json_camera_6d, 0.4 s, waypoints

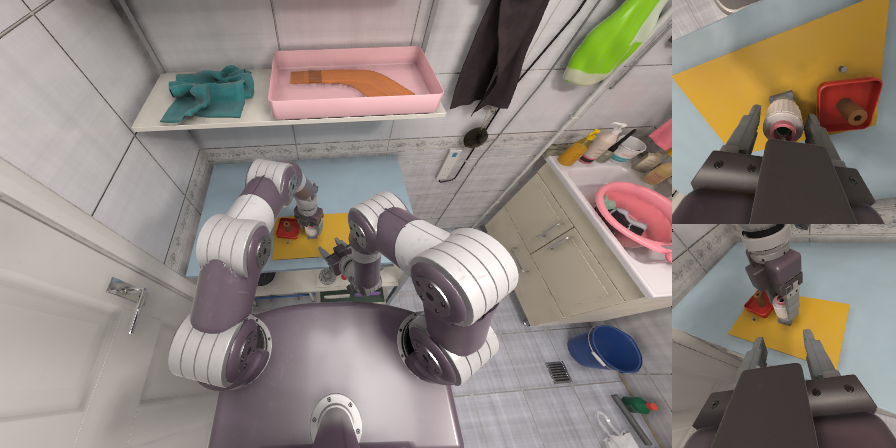R -21 77 841, -46 -33 82, 85 -45 29, 54. L -97 14 969, 0 53 85, -91 -34 22, 64. Base. Camera 1719, 0 -53 -85
{"right": {"position": [-0.021, 0.077, 0.841], "rotation": [-0.273, -0.829, -0.489, 0.845, -0.449, 0.290], "gripper": 0.054}, "left": {"position": [-0.097, 0.014, 0.969], "rotation": [-0.406, 0.774, -0.486, -0.914, -0.341, 0.220], "gripper": 0.064}, "base": [0.000, 0.000, 0.000]}

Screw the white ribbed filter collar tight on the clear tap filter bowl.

{"right": {"position": [-0.021, 0.077, 0.841], "rotation": [-0.282, -0.825, -0.491, 0.842, -0.458, 0.286], "gripper": 0.054}, "left": {"position": [-0.097, 0.013, 0.969], "rotation": [-0.406, 0.774, -0.487, -0.914, -0.341, 0.219], "gripper": 0.029}, "base": [0.000, 0.000, 0.000]}
